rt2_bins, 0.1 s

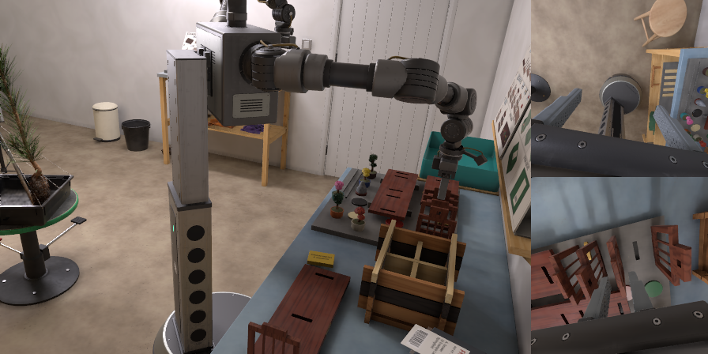R 583 -445 167, 0 0 -100, -71 -71 0, 28. L 359 361 424, 0 0 -100, 50 -87 0, 110. Base. Camera -375 -1386 732, 34 85 -40, 94 -35 4

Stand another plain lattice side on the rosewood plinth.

0 128 128 121 128 128 128 189 128 128 128 128 128 128 0 128 128 128
